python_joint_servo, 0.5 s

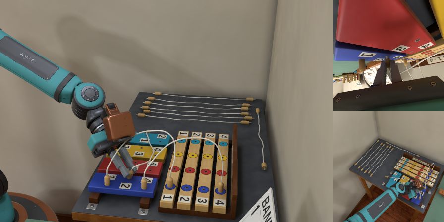R joints 46 -11 129 -63 29 81, 396 -491 62, 15 -78 -60, 98 18 0, 13. Base. Camera 46 -1277 642, 46 78 -43, 86 -51 0
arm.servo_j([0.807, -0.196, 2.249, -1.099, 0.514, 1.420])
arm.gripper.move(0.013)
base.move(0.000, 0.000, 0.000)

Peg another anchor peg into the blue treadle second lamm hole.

arm.servo_j([0.798, -0.207, 2.255, -1.062, 0.525, 1.391])
arm.gripper.move(0.000)
